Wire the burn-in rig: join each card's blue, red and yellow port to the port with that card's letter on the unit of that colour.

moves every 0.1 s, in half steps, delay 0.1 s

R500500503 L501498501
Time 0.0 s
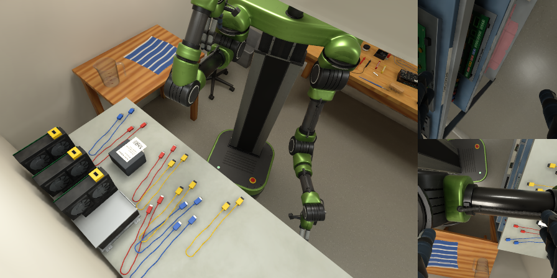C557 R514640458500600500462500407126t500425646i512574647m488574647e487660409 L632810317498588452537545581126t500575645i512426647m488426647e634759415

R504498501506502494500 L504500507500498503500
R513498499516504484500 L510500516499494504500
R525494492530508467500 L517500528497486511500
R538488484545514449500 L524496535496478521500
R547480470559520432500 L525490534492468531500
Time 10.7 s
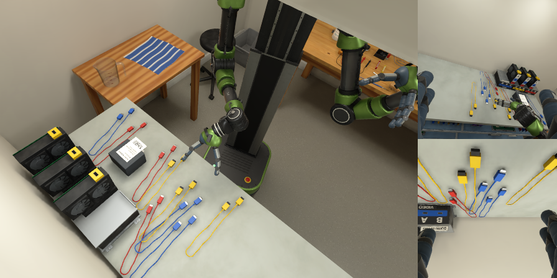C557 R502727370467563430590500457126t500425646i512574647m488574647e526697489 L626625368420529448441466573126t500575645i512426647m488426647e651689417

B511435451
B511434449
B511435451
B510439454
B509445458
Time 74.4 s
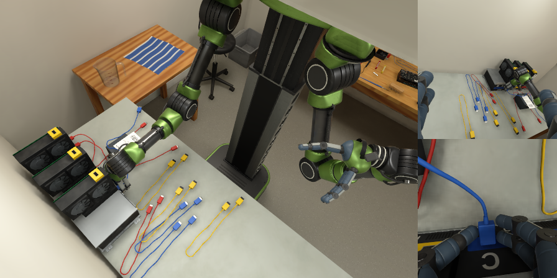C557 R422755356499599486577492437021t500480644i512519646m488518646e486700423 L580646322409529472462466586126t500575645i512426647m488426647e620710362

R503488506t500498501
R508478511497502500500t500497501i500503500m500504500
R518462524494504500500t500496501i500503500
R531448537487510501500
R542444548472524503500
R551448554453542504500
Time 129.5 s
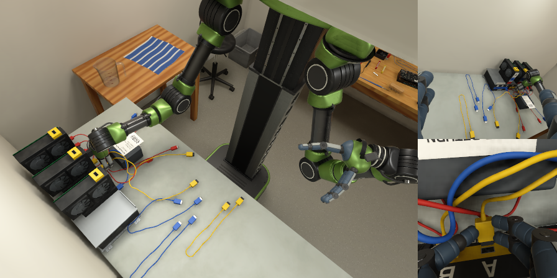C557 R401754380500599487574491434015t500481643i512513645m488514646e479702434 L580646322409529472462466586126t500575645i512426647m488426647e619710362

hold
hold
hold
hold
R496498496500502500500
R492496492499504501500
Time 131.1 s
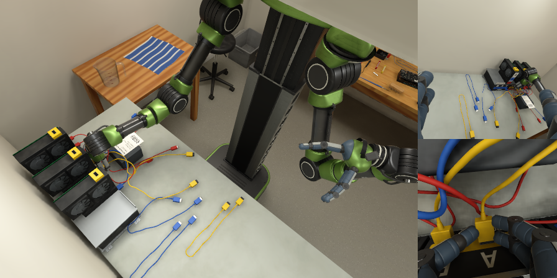C557 R398755376499599486573491432015t500481643i512513645m488514646e475698430 L580646323409529472462466586126t500575645i512426647m488426647e619710362

R489498492499500501500
R499498501
R501498504
hold
R500498500500502500500
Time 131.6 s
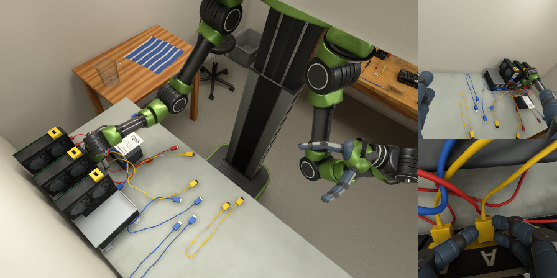C557 R398755376499599486574491433015t500481643i512513645m488514646e475698430 L580646322409529472462466586126t500575645i512426647m488426647e619710362

hold
hold
hold
Rt500524489i500482492m500480491
Rt500508497i500494498m500493498
Rt500499500i500501500m500501500
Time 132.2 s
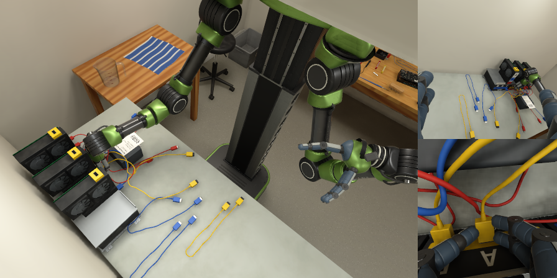C557 R398755376499599487573491433016t500481643i512514645m488514646e475698430 L580646322409529472462466586126t500575645i512426647m488426647e619710362

Rt500498500i500502500m500502500
Rt500498500i500502500m500503500
hold
Ri500501500
R500500503499496501500
R499500504500492503500m500503500
R500502506500488503500
R500502508500486503500t500501500
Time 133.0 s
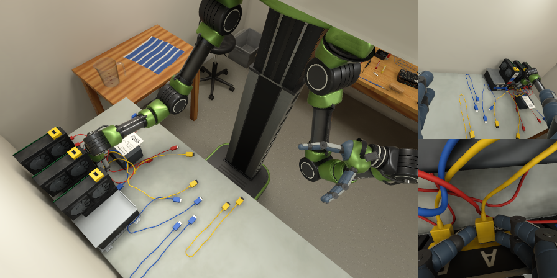C557 R398755376499599486574491434021t500478643i512517646m488516646e476699431 L580646322409529472462466586126t500575645i512426647m488426647e619710362

Rt500503500
Rt500504500m500501501
Rm500500501
Rt500495503i500502501m500497501
Rt500496502i500501501m500499500
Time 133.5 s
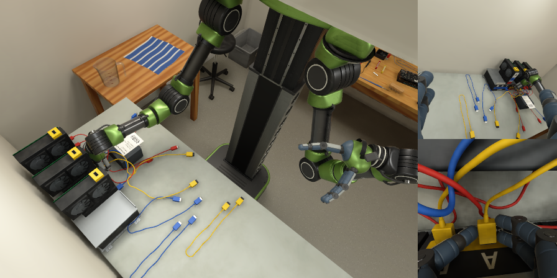C557 R398755377499599486578492438021t500481643i512518646m488519647e477700432 L580646322409529472462466586126t500575645i512426647m488426647e620710362

Rt500510497i500490497m500490496
Rt500525488i500480491m500480491
Rt500532482i500473487m500474487
Rt500528484i500475488
Rt500528484i500474488m500474487
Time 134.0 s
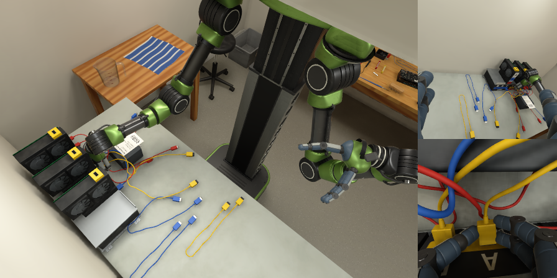C557 R398755377499599486578492438016t500483643i512516645m488515646e477700432 L580646322409529472462466586126t500575645i512426647m488426647e619710362

Rt500528485
hold
hold
hold
hold
R501494504
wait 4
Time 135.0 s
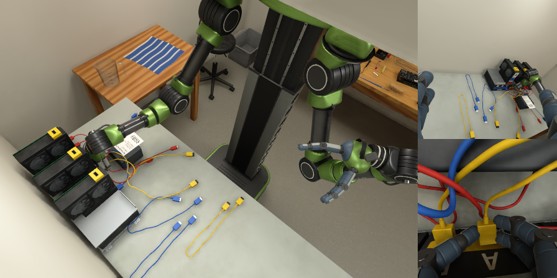C557 R398755377499599486578492438015t500483643i512516645m488515646e477700432 L580646322409529472462466586126t500575645i512426647m488426647e620710362

R499496499
R494496494
R487496487499500501500
R482496479497500503500
R480494480
R484494484
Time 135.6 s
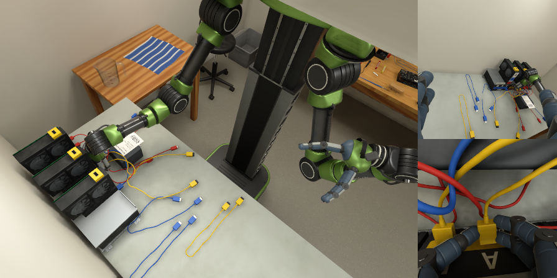C557 R398755377499599487578492438015t500483643i512516645m488516646e476699431 L580646322409529472462466586126t500575645i512426647m488426647e619710362

R493494496497500503500
R501494507499500501500
R504494510
hold
hold
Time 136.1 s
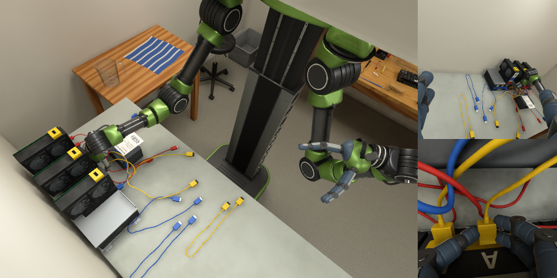C557 R398755377499599486578492438015t500483643i512516645m488515646e476699431 L580646322409529472462466586126t500575645i512426647m488426647e619710362

hold
hold
hold
Rt500522490i500480492m500480492
Rt500508497i500493498m500493498
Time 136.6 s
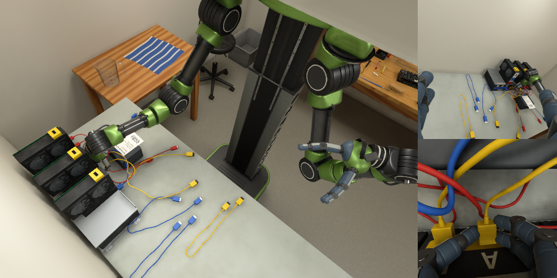C557 R398755377499599486578492438016t500483643i512516646m488516646e477700432 L580646322409529472462466586126t500575645i512426647m488426647e620710362

Rt500499500i500501500m500501500
Rt500498500i500502500m500502500
Rt500498500
Rm500501499
R503498503
R504490504t500501499
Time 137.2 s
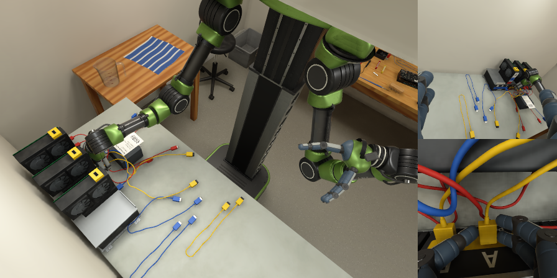C557 R398755377499599486578492438021t500480643i512519646m488519646e477700432 L580646322409529472462466586126t500575645i512426647m488426647e620710362

R508480508t500503500m500499500
R520460520497502503500t500503500
R535444533492504506500i500499500
R555432538475516514500t500500501i500501500m500502500
R569428535456528521500t500497501i500502500m500503500
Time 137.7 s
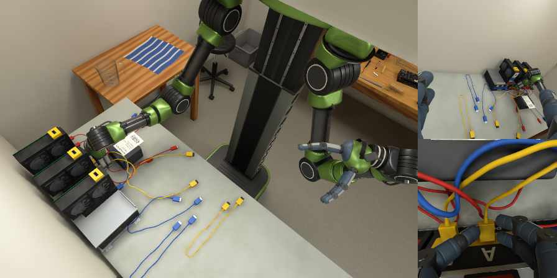C557 R401749380497599484578492437018t500483643i512518646m488518646e482705437 L580646322409529472462466586126t500575645i512426647m488426647e619710362

R582436525436544524500t500496502i500503501m500503501
R588446511422556521500t500496502m500502501
R591462497415566514500t500497501
R591476486412572506500i500501500m500501500
R588488477414576493500t500498500
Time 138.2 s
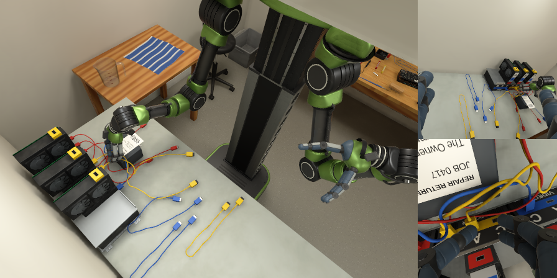C557 R414739382476585453561475425026t500479645i512521647m488521647e498715451 L580646322409529472462466586126t500575645i512426647m488426647e619710362

R585496475415578486500
R582502472417580476500
R578506470419582470500
R575508470424582463500
R574508469426582460500
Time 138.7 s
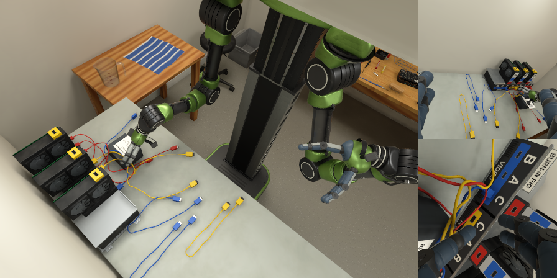C557 R429737376451555433518431430028t500477645i512522647m488522647e514719464 L580646322409529472462466586126t500575645i512426647m488426647e619710362

R571508469432584455500
R568508469434584450500
R564508470438586446500
R561508470441586443500
R558508470446586441500
